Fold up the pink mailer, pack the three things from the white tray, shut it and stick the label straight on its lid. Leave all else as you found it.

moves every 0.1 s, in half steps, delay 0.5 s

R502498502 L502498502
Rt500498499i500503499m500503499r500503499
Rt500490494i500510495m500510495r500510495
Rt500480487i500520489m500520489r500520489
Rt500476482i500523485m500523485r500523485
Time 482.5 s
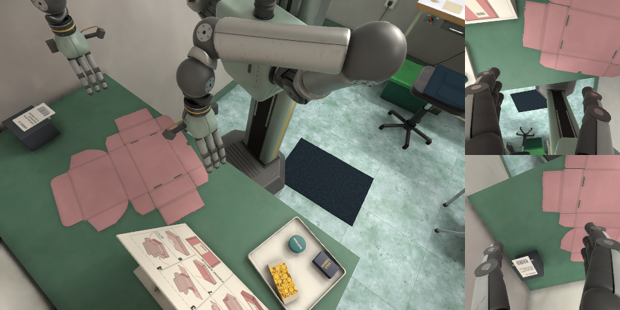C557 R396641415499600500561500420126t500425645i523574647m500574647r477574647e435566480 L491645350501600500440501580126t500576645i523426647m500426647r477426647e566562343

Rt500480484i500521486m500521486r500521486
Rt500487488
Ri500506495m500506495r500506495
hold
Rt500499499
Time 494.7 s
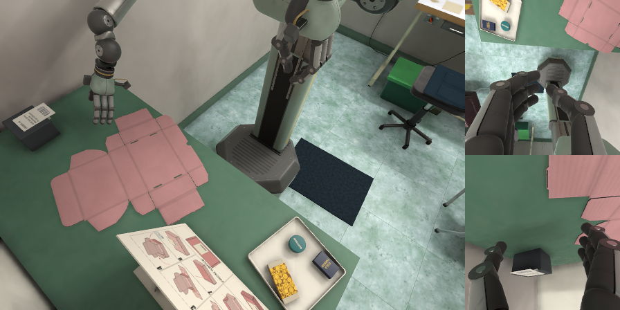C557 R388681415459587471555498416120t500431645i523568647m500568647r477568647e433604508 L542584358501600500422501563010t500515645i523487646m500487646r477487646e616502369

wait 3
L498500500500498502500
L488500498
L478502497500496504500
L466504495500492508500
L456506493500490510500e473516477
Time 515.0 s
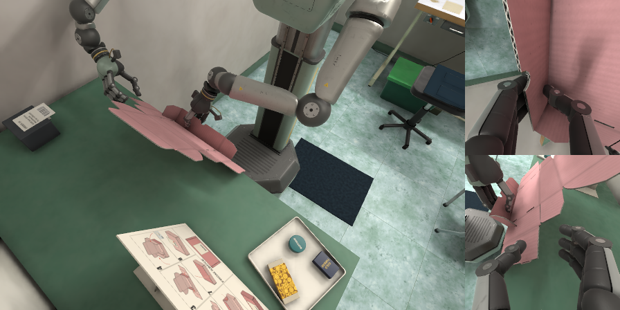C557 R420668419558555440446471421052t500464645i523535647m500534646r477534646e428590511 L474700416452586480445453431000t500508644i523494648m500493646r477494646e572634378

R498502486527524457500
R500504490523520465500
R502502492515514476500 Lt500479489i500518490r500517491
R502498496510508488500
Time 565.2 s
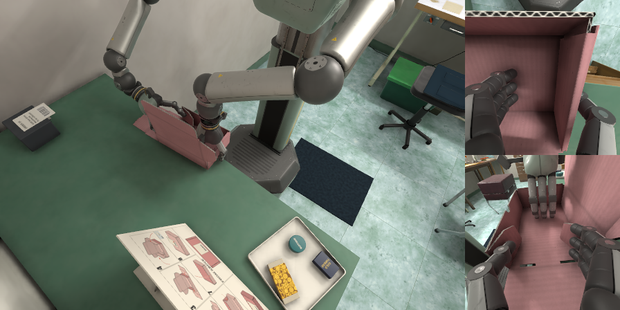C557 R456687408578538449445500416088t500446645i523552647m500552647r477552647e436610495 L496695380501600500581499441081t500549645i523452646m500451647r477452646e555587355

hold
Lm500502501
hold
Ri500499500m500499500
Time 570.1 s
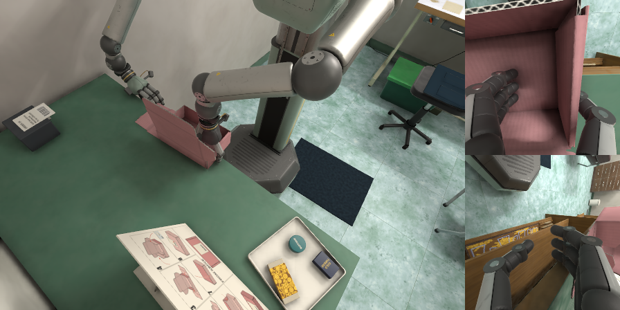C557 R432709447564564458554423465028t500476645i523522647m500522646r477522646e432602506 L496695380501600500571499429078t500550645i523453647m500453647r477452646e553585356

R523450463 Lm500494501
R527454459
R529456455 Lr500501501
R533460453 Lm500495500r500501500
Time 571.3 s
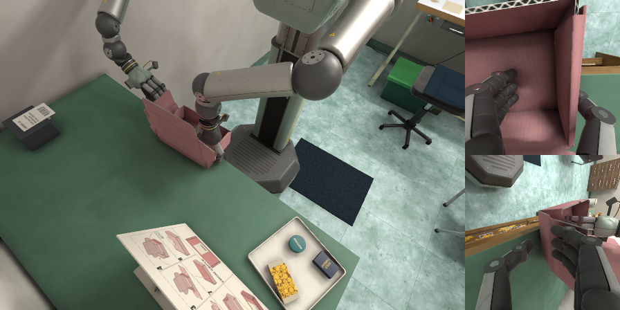C557 R446681425564564458554423465028t500476645i523522647m500522646r477522647e428589513 L496695380501600500571499429080t500549645i523452647m500451647r477452647e553585356

R533512475523500531500m500504502e493488458 L502510504498500498500
R532520481533498549500i500506502m500505502r500504502e491480438 L500510506t500495500i500494501
R528526485535498551500i500507502m500507502r500506502 Lt500492501m500499501
R524532489531498543500i500508503m500508503r500508503 Lt500489501r500498501
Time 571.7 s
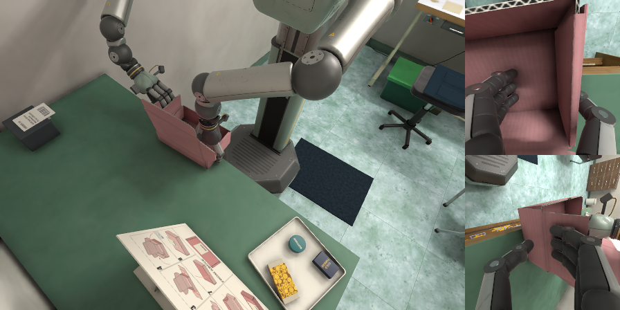C557 R454678415564565458554424465026t500476645i523519646m500520646r477520646e428591508 L496695380501600499571499430082t500550645i523455646m500450647r477453646e553585356

R522538491527498539500i500510504m500510504r500510504 Lt500486501i500496501
R524544493527498537500i500511504m500512504r500512504 Lt500487501i500502500m500501500r500503500
R526548493527498535500i500513504m500514504r500514505 Lt500481501i500506500m500505500r500507500
R528550491527498533500i500515504m500516504r500516505 Lt500472501i500511500m500509500r500510500
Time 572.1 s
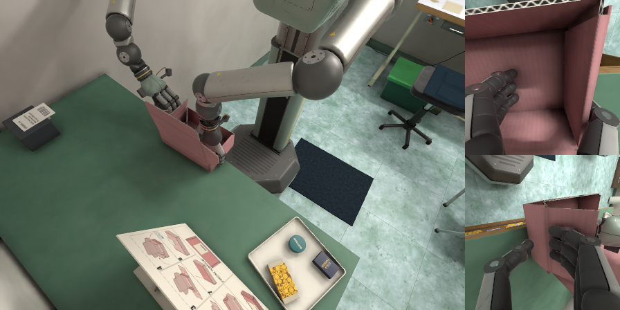C557 R458680412544585471571447454023t500476645i523518645m500517645r477517644e427587498 L496695379501600499571499430091t500558644i523452646m500450646r477453646e554585355

R500500498500500500500t500501500m500516505 L500502498500500500500t500466500i500512500m500511500r500512500
R498502498498500496500i500517505m500519505r500520506
Ri500516504m500518505r500519505 L492502506m500506500
Rm500512502 Lt500473498i500508499m500507499r500507499
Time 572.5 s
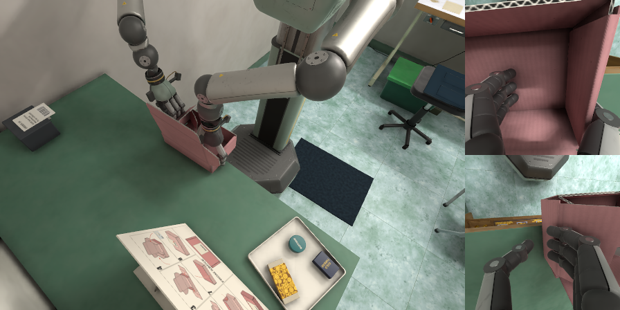C557 R458683411519597486581477447020t500476645i523515645m500515644r477514644e428587485 L497695378501600500571499430093t500562643i523451647m500451647r477453646e555585354

R510504500504500504500m500509501 Lt500474497
Ri500505501m500507501r500509501 Lt500475498m500506500
Ri500503500m500506500r500508500 Lt500482499i500499500m500500501r500499500
Ri500502500m500505500r500507500 Lt500487500i500496501m500497501r500496501
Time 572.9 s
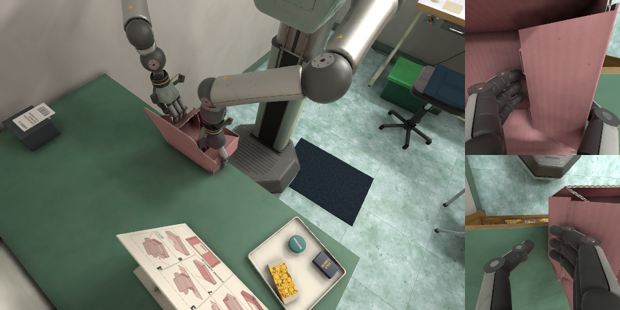C557 R458683411515598488582481447027t500477645i523524648m500522648r477521647e428587485 L498695377500600500572500430076t500553644i523460646m500459646r477462646e557585353

Ri500501500m500504500r500507500 Lt500489500i500495501m500497501r500495501
Ri500501500m500504500r500507500 Lt500491500i500495501m500495501r500495501
Ri500501500m500504501r500507501 Lt500493501i500494501m500494501r500495501
Ri500500499m500503501r500507501 Lt500494500r500495500
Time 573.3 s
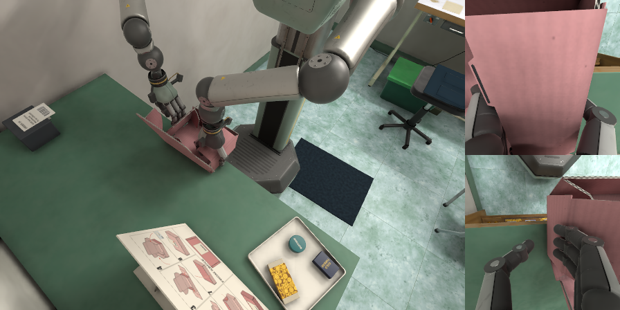C557 R457683411514598488582482446030t500477645i523526649m500525649r477524649e428586485 L499695376501600499572499430067t500548644i523467645m500463646r477468645e556585354

Rm500503501r500506501 Lt500494500i500495500m500494500r500495500
R506502498498500496500t500499500m500504500r500508501 L496506510t500495500i500495500
R506500498494500490500r500508501 L496510508m500495500r500497500
R508494502485502478500 L498512508t500495500
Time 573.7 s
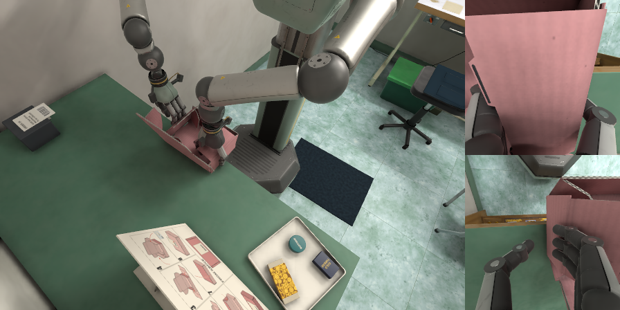C557 R457683411514598489582482446029t500477645i523524648m500524647r477523647e428586485 L498695377501600499572499430069t500549645i523464646m500462646r477465646e556585354

R508486504477504463500i500501500
R506480506469504451500i500499500
R504478506465504447500m500503501 Lm500497501
R510482502467504453500i500498500m500499500r500504501 Li500497501
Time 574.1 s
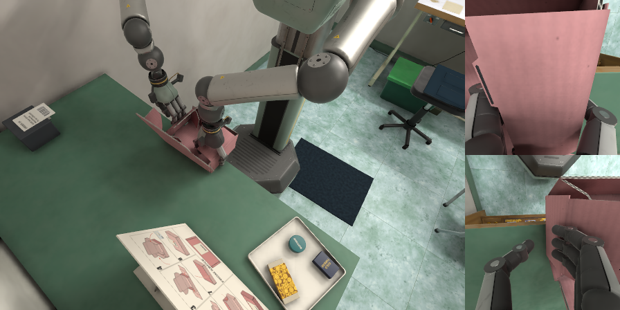C557 R457683411515598488582480446028t500477645i523524647m500523647r477522647e428586485 L498695377501600500571499430074t500551645i523461646m500460646r477461646e556585354

R522490495473502463500m500496500
R526502491488500482500m500496499r500501500
R522514491508500510500r500500501e497498476 Lt500496501
R516518492517500524500r500499500
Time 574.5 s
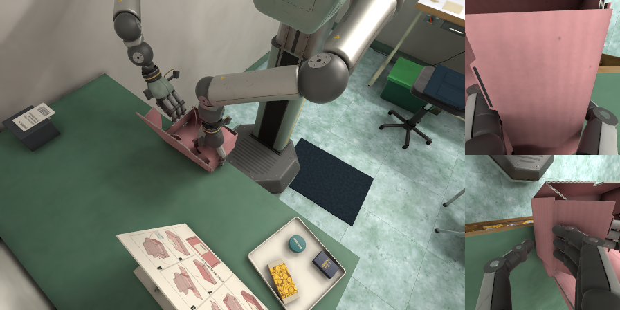C557 R459679411543585469569447451032t500476645i523524647m500526647r477526647e427589504 L497695377500600500571500430076t500551644i523460646m500457646r477460646e556585354

R510516496515500522500m500499500r500498500
R506512498510500512500r500497499
Rm500498500r500496499 L502512504
hold
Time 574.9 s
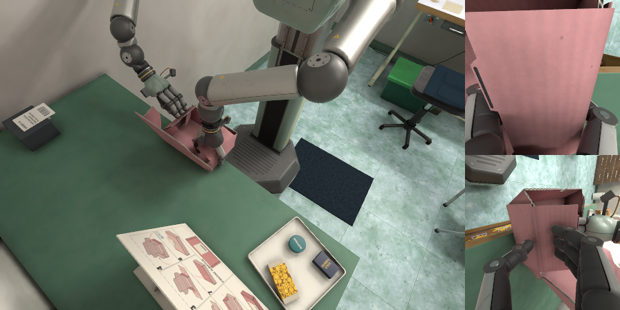C557 R463678410558569458556428459029t500476645i523522647m500523647r477527647e428592506 L497695378500600500571500430076t500550644i523459646m500456646r477459646e556585354

Rt500498501i500498500r500496500 Lr500499500
R502506502m500497500
R500508502504500504500t500497501m500496499r500496499
R498510504506500508500r500496499
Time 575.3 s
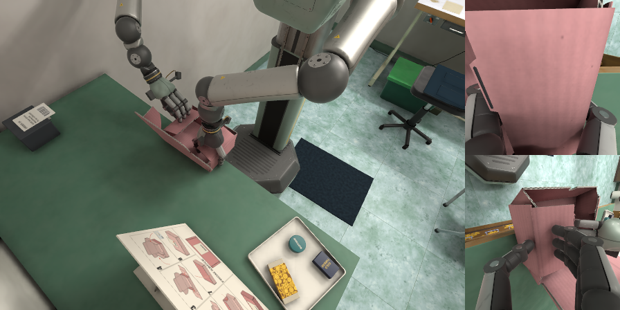C557 R465680409549579464564439453028t500478644i523523647m500524647r477526647e428591502 L497695377500600500571500430077t500550645i523458646m500456646r477459646e556585354

R498514504510500516500i500499499r500495499
R498522506519502524500r500495499
R498528506523502525500t500501500i500497499m500495499r500494499
R500532504521502522500t500501500
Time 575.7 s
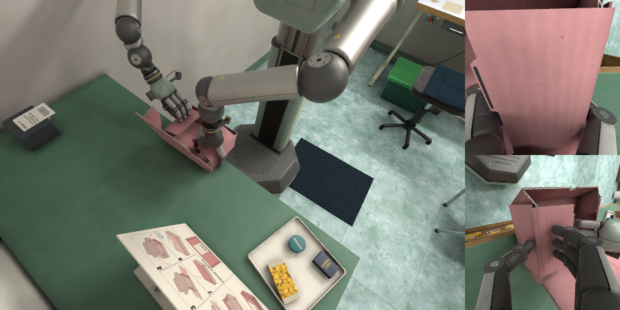C557 R465680409549580464564440453028t500477644i523522647m500523647r477524647e428591502 L497695377500600500571500430077t500550645i523458646m500456646r477459646e556585354

R500534504516502516500i500495500r500492499
Ri500495500m500493500r500491499
R498538506510502508500m500493500
Ri500495501r500491500
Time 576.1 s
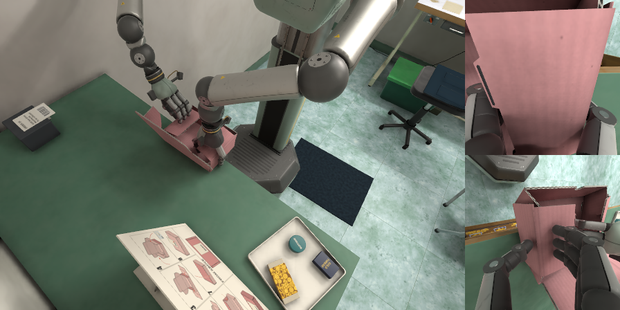C557 R464680409539587470570451449032t500475645i523525646m500525647r477526647e427589497 L497695377500600500572500430077t500550645i523458646m500456646r477458646e556585354

Ri500494501m500492501r500491500
R496534506508502506500r500490500 L502510504t500502501i500493501m500494501r500494501
R498530506 L504504504t500523498i500475499m500472498r500474499
R498524506506502506500 L508496502500500498500t500545486i500448488m500455491r500452491
